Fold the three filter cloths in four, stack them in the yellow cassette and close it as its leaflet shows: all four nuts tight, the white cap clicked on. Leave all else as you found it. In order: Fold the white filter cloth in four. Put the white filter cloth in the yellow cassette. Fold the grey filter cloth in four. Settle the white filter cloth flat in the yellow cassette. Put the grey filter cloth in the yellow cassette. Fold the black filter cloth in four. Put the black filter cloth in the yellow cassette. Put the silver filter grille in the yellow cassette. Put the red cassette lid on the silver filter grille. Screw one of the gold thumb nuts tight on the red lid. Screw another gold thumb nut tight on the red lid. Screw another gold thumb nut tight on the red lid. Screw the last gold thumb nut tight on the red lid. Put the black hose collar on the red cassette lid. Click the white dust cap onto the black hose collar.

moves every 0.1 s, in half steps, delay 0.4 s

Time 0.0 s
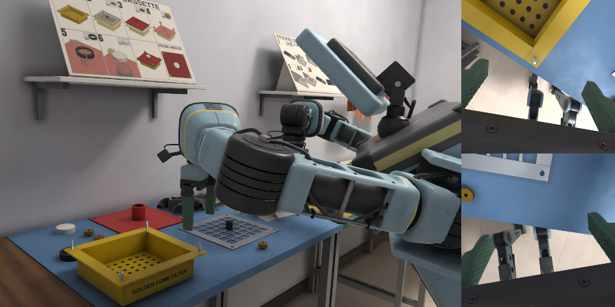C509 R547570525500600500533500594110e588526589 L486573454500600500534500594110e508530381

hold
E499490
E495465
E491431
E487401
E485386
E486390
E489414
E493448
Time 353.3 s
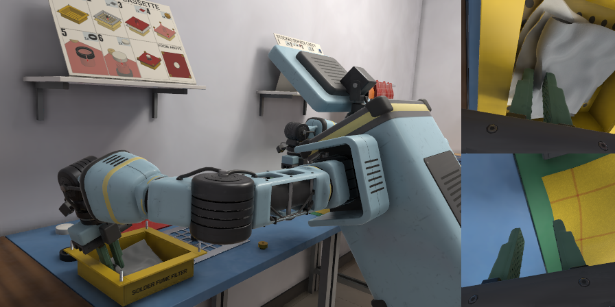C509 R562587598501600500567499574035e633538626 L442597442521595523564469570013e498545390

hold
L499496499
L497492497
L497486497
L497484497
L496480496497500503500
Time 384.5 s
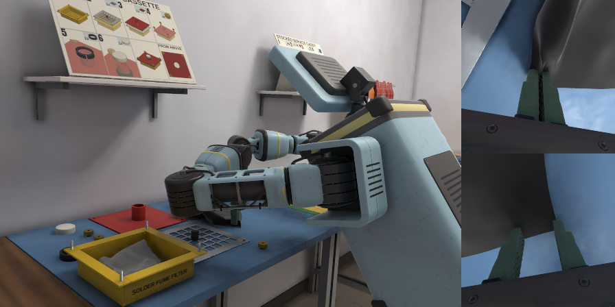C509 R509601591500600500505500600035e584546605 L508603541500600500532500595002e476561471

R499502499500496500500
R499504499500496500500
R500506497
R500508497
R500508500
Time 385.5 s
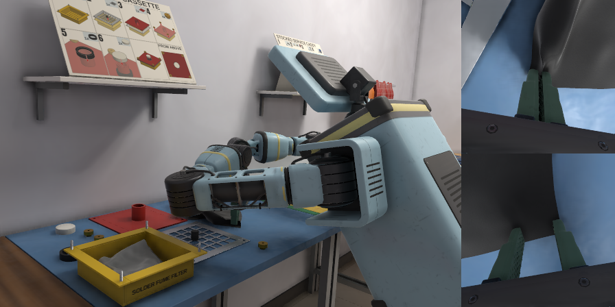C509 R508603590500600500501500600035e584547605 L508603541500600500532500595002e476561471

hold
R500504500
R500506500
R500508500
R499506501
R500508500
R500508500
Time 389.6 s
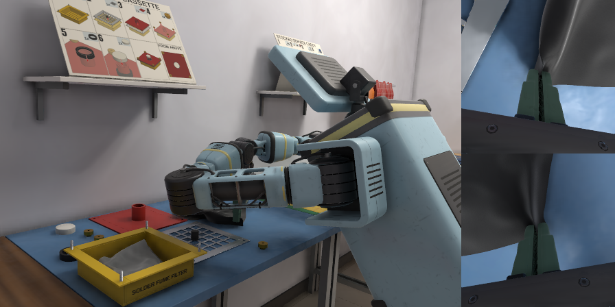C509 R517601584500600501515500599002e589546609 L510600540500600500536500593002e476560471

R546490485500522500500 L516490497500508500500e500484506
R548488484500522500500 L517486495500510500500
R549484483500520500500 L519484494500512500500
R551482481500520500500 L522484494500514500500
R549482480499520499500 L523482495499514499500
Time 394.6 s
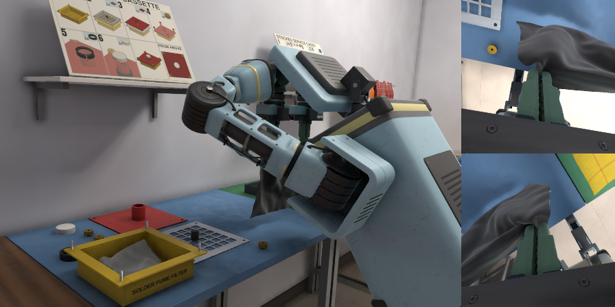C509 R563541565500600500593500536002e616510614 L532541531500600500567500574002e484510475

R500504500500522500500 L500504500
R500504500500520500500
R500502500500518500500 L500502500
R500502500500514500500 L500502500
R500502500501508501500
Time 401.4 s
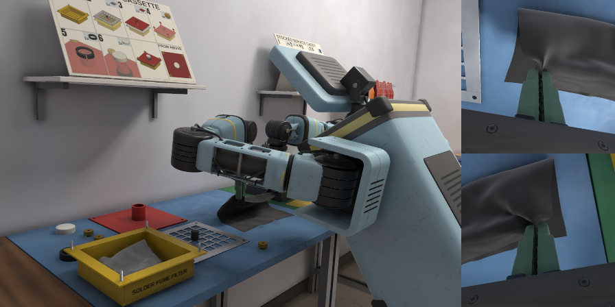C509 R544585579500600500577500564002e609535620 L512585547500600500570500571002e477537477

R512518484499498499500 L511518485
R513516485 L509518486500502500500
R512518486 L509518486
R509518486 L509518486499502499500
R509520486500498500500e501500501 L508520488
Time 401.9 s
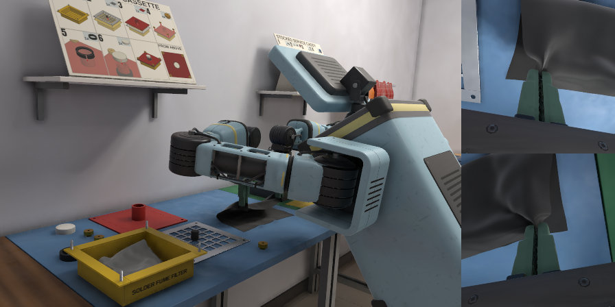C509 R547590575500600500577500564002e609537620 L514590543500600500571500570002e476539475

R509520489e501504501 L506522492500502500500
R509522492500498500500e501510501 L506524492
R509524492500498500500 L505524493500502500500
R506522492 L505524493500502500500
R503522492500498500500 L506524495
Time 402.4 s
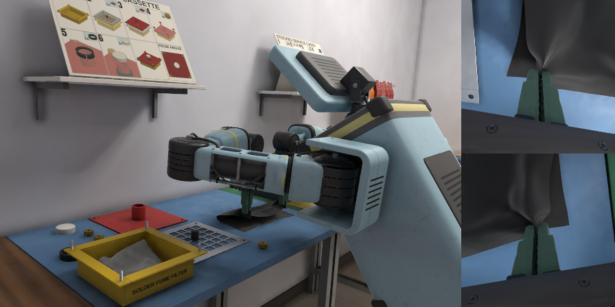C509 R550595571501600500576500565002e609539620 L517595539500600500572500569002e475542473

R502520493500496500500 L504520499
R500516494 L504516502
R499512499 L504512502
R497508500500498500500 L503508500
L500504500
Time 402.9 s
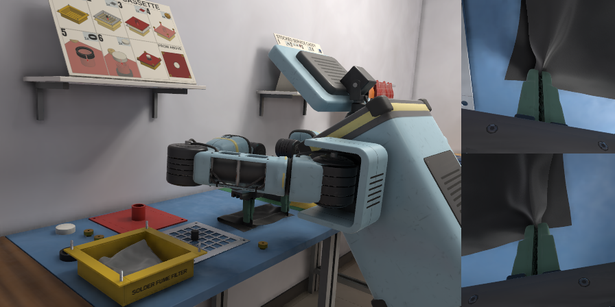C509 R551601569501600500575500566002e608542620 L518602538500600500573500568002e475545473

hold
hold
hold
R500502500 L499500501e500492500
R497502500501500501500
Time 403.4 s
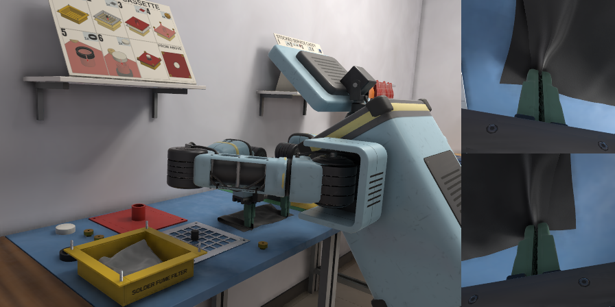C509 R551603568501600500574500568002e607543620 L519604538500600500573500568002e475546473

R497502500 L500500503
R497502500 L500502503
R497502500 L499502501
R497502500
R499502499
R499502499
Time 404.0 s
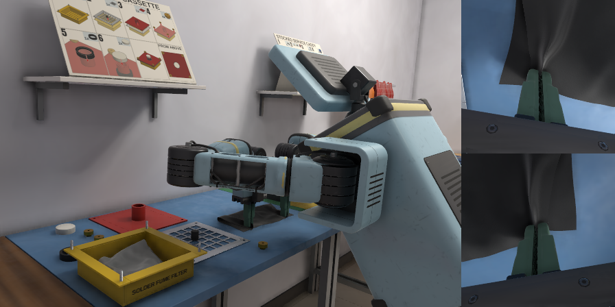C509 R551604568500600500574500568002e607543620 L518604538500600500573500568002e475545474

L499500501
hold
hold
hold
L500502500
R500502500 L500504500
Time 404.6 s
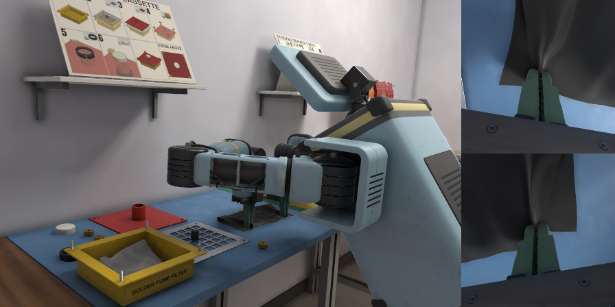C509 R550604568500600500574500568002e607544620 L518604538500600500573500568002e475545474

L500504500
R500504500 L500504500
L500504500
L500506500
hold
hold
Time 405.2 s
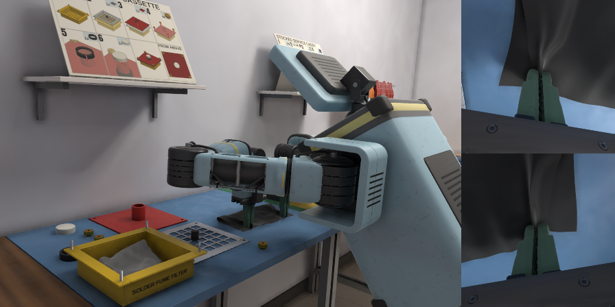C509 R550604568500600501574500568002e607544620 L518605538500600500573500568002e475546474

R500502500499500501510 L500504500500500500510
R503502503499500501506 L497504497500500500506
R504504504500500500508 L496504496500500500507
R505504506 L495504494
R505502506500500500506 L495504494500500500509
R507502507 L493504495
R505504506500500500506 L493504495500500500506
R505504506 L495504494
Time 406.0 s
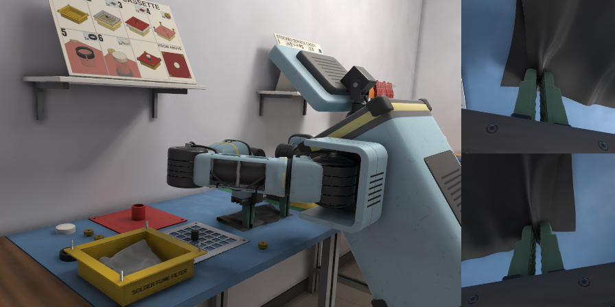C509 R551604568499600500574500568012e608544620 L518605538500600500573500568012e475546473

R505504506500500500506 L495504494499500501506
R507504507 L493504495
R507504507500500497506 L493504495500500500506
R507504507 L492504494
R505504506 L495504494
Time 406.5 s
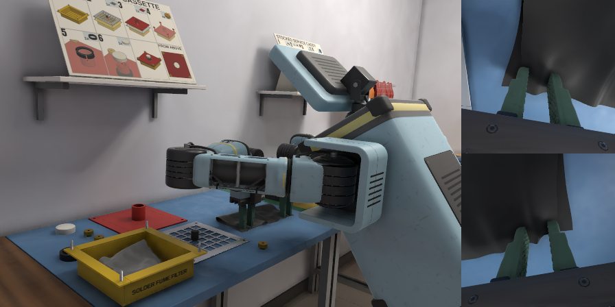C509 R552604570499600500574501568029e610544621 L516605537500600501573500568029e475546471

R504504504500500500500
hold
hold
R501494501 L499496499
R501486501 L499488499497500500500
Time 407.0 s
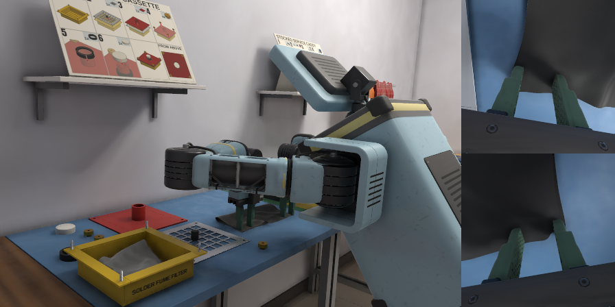C509 R553604571500600500573500568035e612544622 L515605536500600501573500568035e474546469

R500474503 L500476500
R503466503501500499500 L501466504500500500505
R511462509 L504466513500500500500
R522462518 L507470523500500500505
R530466527 L512478535
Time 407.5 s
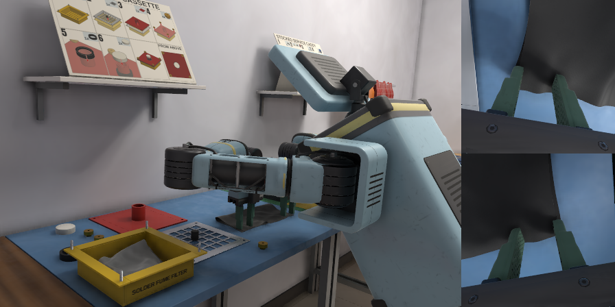C509 R554602571500600500573500568035e612543622 L515603536500600500573500568035e474545470

R534470531 L515486543500500500504
R534474531499500499500 L516492545
R533478527 L516494548
R531482523 L519498551500498500500
R530486521 L520502552500498500504e523492549
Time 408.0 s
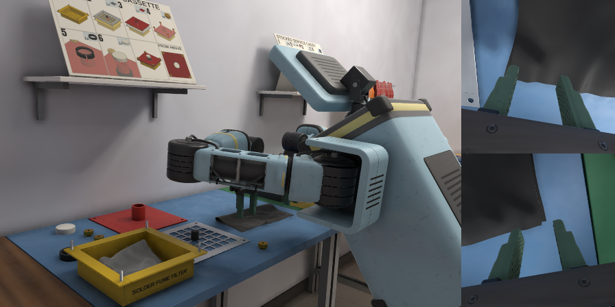C509 R559593576500600501573500568035e620538624 L517595541500600500573500568049e476542477

R530490521 L519504553e524494548
R529490520 L517504552
R525490518 L516508542500498500500
R521492514 L511510530
R514494509 L506514516
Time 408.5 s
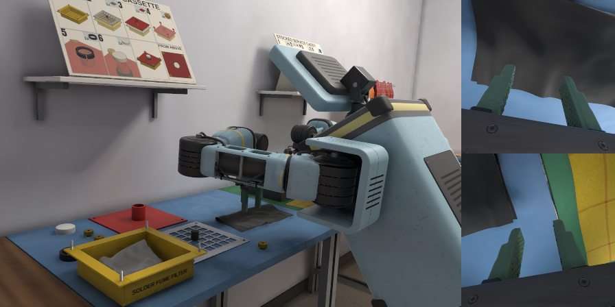C509 R567587583500600500573500568035e632537626 L522595555500600499573501569053e482540490

R508496506 L501516504
L499512501
R501500501
L500500500
hold
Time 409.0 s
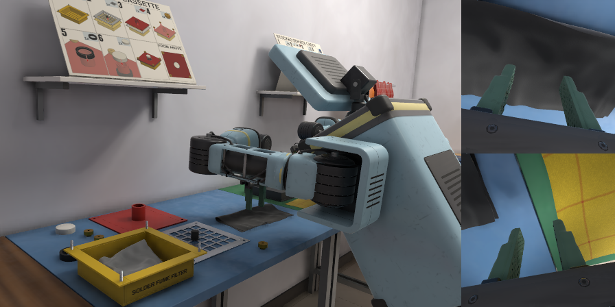C509 R573585586500600500573500568035e638537626 L525597563500600499572501569053e486542496

hold
L500502500
L503504500
L504506499
L504508499
L504512499
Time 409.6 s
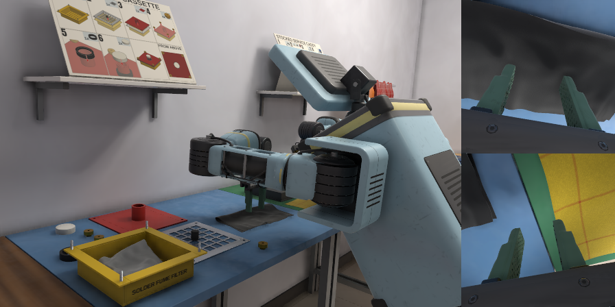C509 R573585587500600500573500568035e639537626 L525598563500600499572501569053e486543496

L504514499503500500500
L503514500
L501512499
L501510499
L500506500
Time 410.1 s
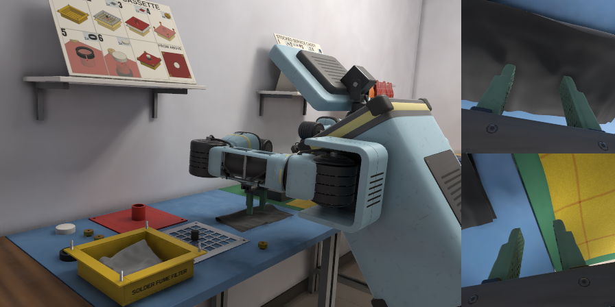C509 R573585587500600500573500568035e639537626 L526601563500600500572500569053e486544496

hold
hold
hold
L500502500
L500506500
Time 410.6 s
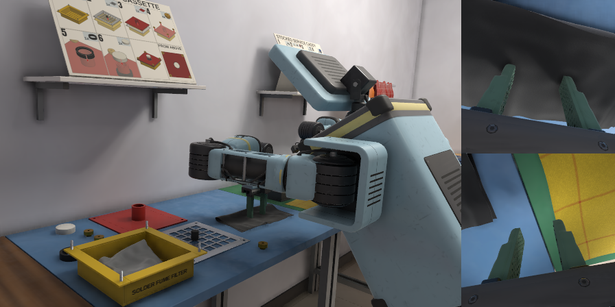C509 R573585587500600500573500568035e639537626 L526603563500600500572500569053e486546496

L500510500
L500510500
L500510500
L500510500
R500500500 L500512500
hold
L500510500
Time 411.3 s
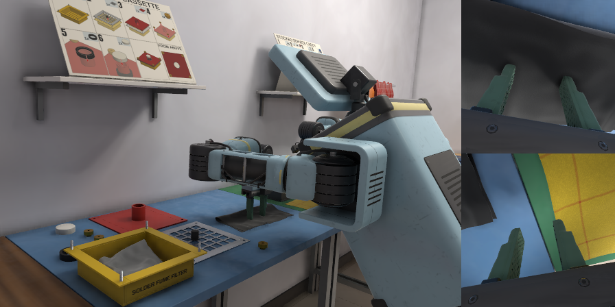C509 R573585587500600500573500568035e639537626 L526605563500600500572500569053e486547496

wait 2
L500510500499502499497
hold
L500510500500500500497
hold
L499508499500500500497
hold
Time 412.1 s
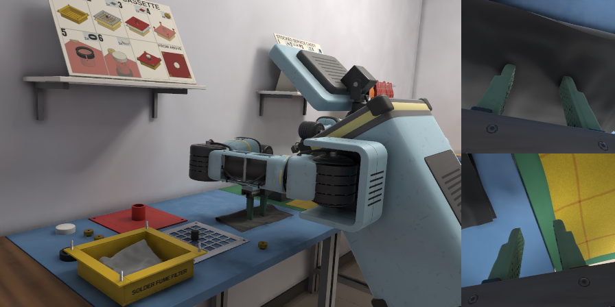C509 R573585586500600500573500568035e639537626 L527605563500600500573500569051e486547496

L499510499
hold
L499510499499500499497
hold
L500510500500500500497
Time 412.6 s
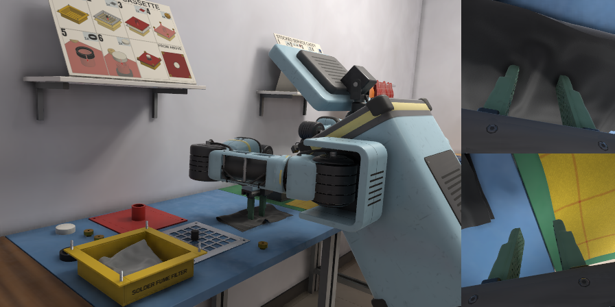C509 R573585587500600500573500568035e639537626 L527605563500600500572500569045e486547496

hold
L500508500500500500497
hold
L501510499
hold
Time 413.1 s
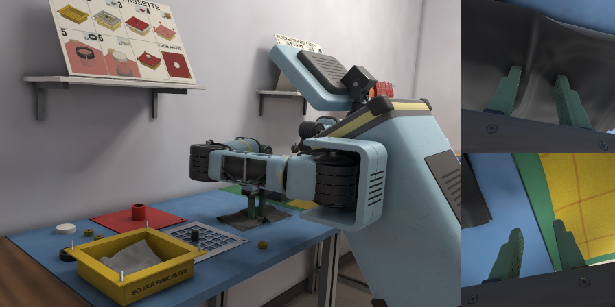C509 R573585586500600500573500568035e639537626 L526605563500600500572500569040e486547496

L499510499499500499496
hold
hold
L499510499500500500500
L500510500500500500496
hold
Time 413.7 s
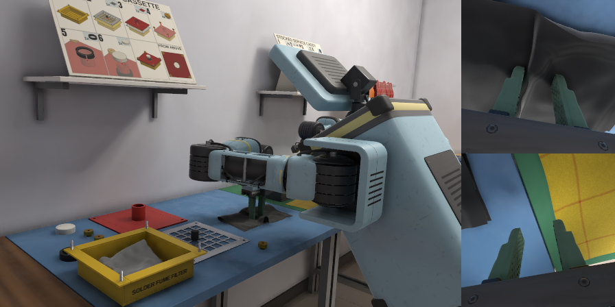C509 R573585586500600500573500568035e639537626 L527605563500600500572500569033e486547496

L500510500500500500497
hold
L500510497500500500497
hold
L499508499499500499500
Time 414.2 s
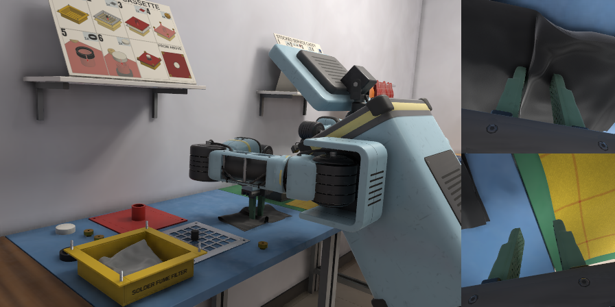C509 R573585586500600500573500568035e639537626 L527605563500600500572500569027e486547496

hold
L500510500499500499496
hold
hold
hold
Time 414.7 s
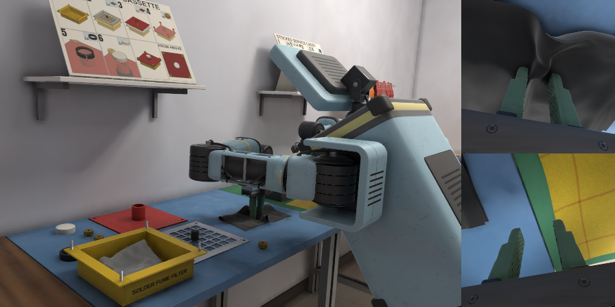C509 R573585586500600500573500568035e639537626 L526605563500600500572500569025e486547496

L500510497500500500496
hold
L500510497500500500497
hold
L500510500499500499497
hold
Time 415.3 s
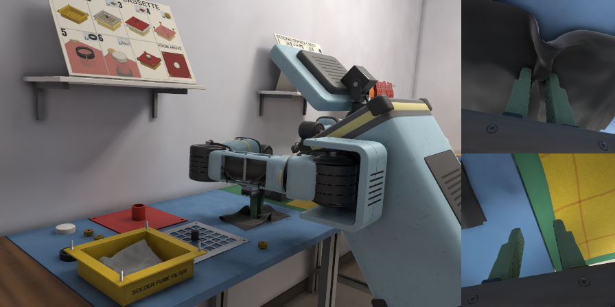C509 R573585587500600500573500568035e639537626 L526605563500600501572500569018e486547496

hold
hold
L501510499499500501497
L501510499500500500506
hold
L499510499
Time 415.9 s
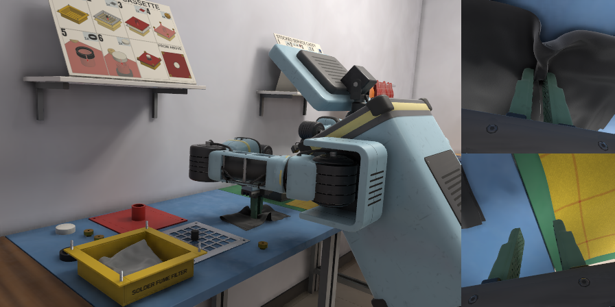C509 R573585586500600500573500568035e639537626 L526605563500600500572499569013e486547496

L499510499497500500504
hold
hold
L500510497500500500500
L500510497500500500490
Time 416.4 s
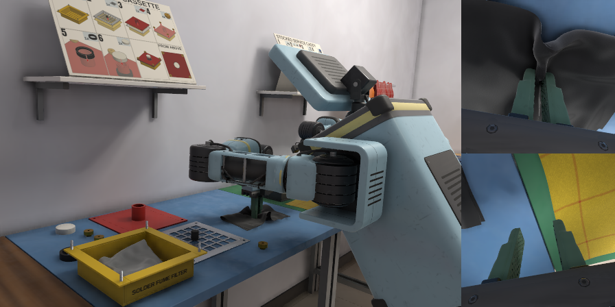C509 R573585586500600500573500568035e639537626 L526605563500600501572499569006e486547496

hold
hold
hold
hold
hold
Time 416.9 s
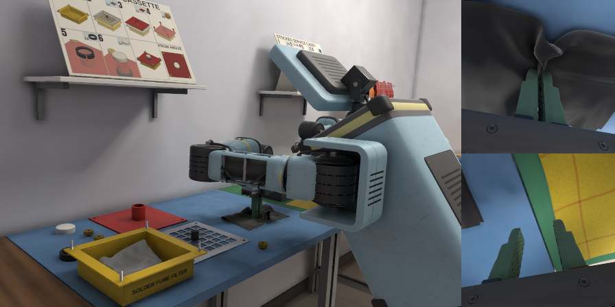C509 R573585586500600500573500568035e639537626 L526605563500600501572500569004e486547496

L500500500
L500498500
L500492500
L501484499
L500474500
L500470500
L500464500
L500458500
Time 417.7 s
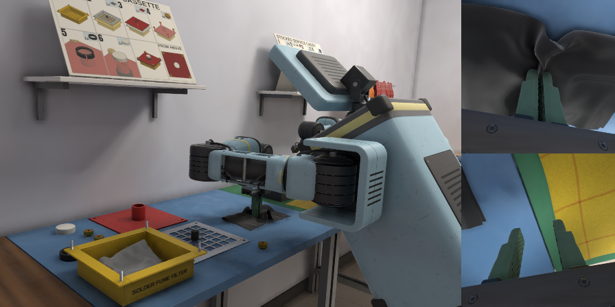C509 R573585587500600500573500568035e639537626 L527603563500600500572500569004e486546496

L499452499499502499500
L499448499
L500450497
L500448494e500466494
L500450492
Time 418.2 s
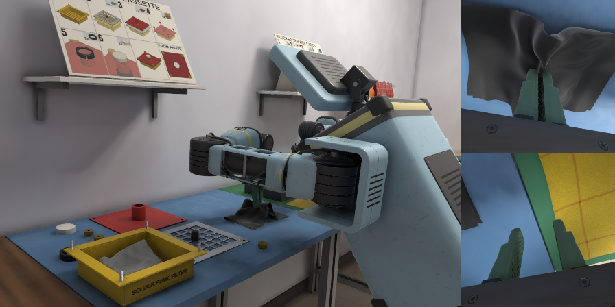C509 R573585587500600500573500568035e639537626 L526593563500600500573500569004e486541496

L498450489
L498454483
L496458474500498500500
L493464466
L491468463500496500500
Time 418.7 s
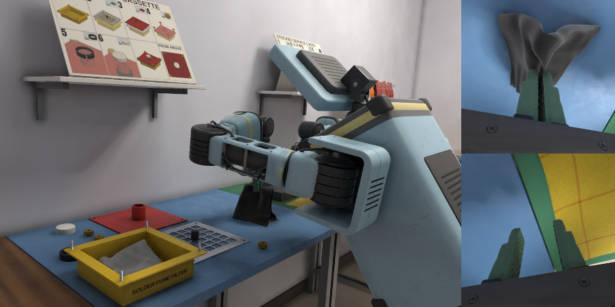C509 R573585587500600500573500568035e639537626 L526579561500600500573500569004e486534495

L489472458
L488474457500496500500
L485478457
L484482455500498497500
L481488455502498496500e481496449
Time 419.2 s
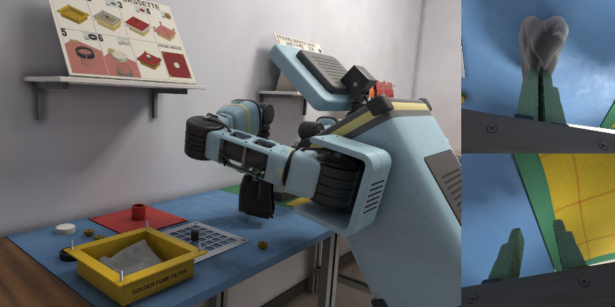C509 R573585587500600500573500568035e639537626 L524569552500600500571500570004e483529488

L478492455503498497500
L477492454503498497500
L475492455
L477492456501498499500
L478494455503498497500
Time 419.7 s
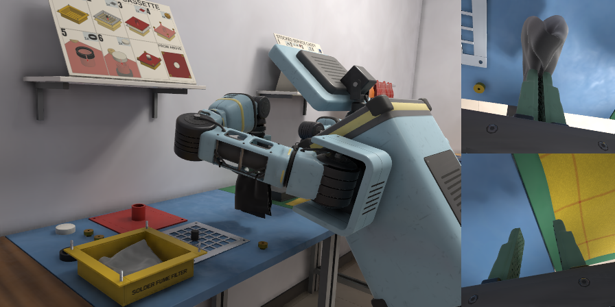C509 R573585587500600500573500568035e639537626 L519565540502600502569497572004e478528475

L475494455502498496500
L474494456502498496500
L472496458503498497500
L472498458504500496500
L471500456504500496500
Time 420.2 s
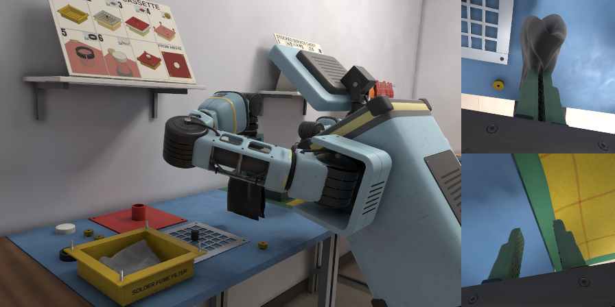C509 R573585587500600500573500568035e639537626 L513563528504600504568494573004e474530460

L470500457503500497500e502508439
L469498460503500497500e503506438
L469498460504500496500
L471500459504500496500
L470502457503500497500
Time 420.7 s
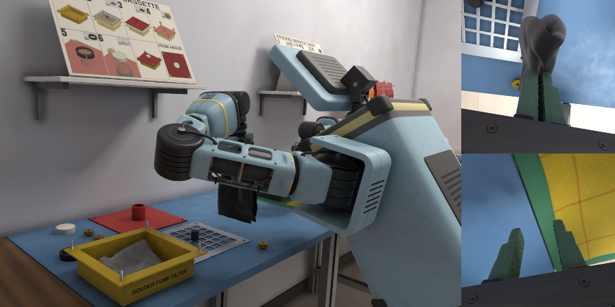C509 R573585587500600500573500568035e639537626 L505563516508599508567489573004e473533444

L471498459503500497500
L471498459504500496500
L468500459504500496500
L468500459504500496500
L469504460504500496500
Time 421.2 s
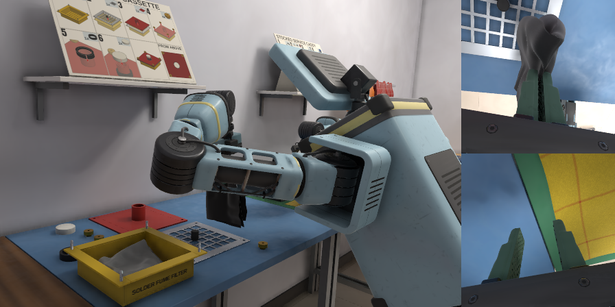C509 R573585587500600500573500568035e639537626 L497562505511599512567484573004e476536428

L469508460504500496500
L469510463506500495500
L469514463507500493500
L471516465507500493500
L469518466507500493500
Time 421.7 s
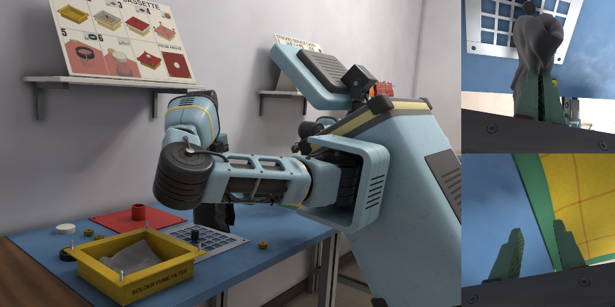C509 R573585587500600500573500568035e639537626 L488563494515598516566478572004e480540414

L469518466509500492500
L469520466509498492500
L471520465507498493500
L472522466507500493500
L470524467506500495500
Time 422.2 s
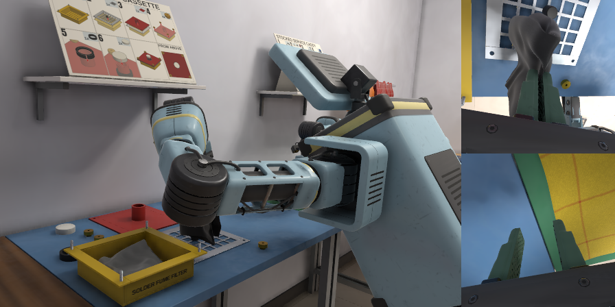C509 R573585587500600500573500568035e639537626 L480567485522595523564469570004e487542402

L472528469504500496500
L473530470504500496500
L473530470504500496500
L472528469504500496500
L470528467503500497500
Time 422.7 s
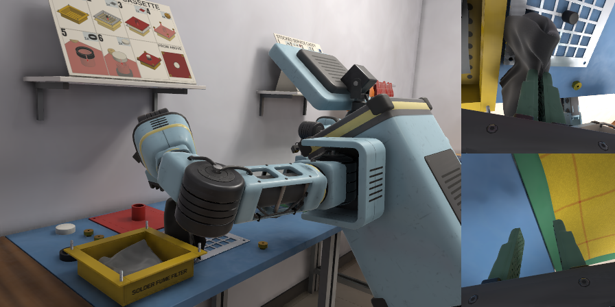C509 R573585587500600500573500568035e639537626 L472574476527592529562461568004e494543394

L469526466
L469522466
L469518463e505506493
L468518462e503506494
L466516463e500504497
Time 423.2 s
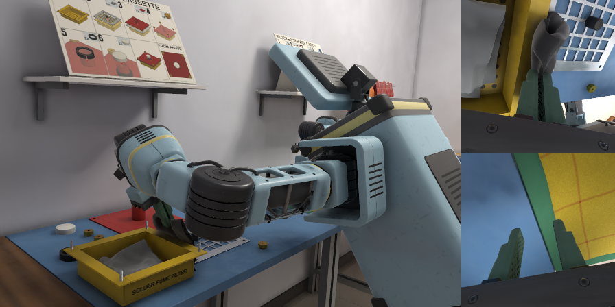C509 R573585587500600500573500568035e639537626 L464581468530590532561456566004e497543391

L466516463
L466516463499500501500
L466514463
L465514461497500503500
L466516463496500504500
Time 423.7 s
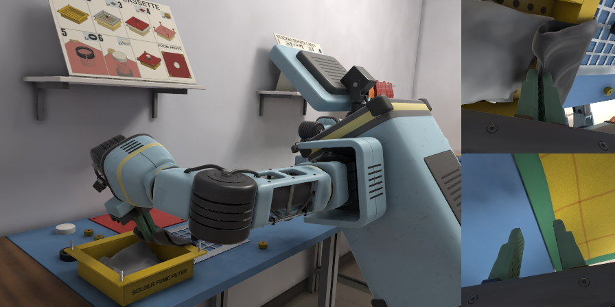C509 R573585587500600500573500568035e639537626 L455586458530590532561456566004e498544390

L469518466494500505500
L472518469494500505500
L477516475494500505500
L481516479494500505500
L485514484493500507500
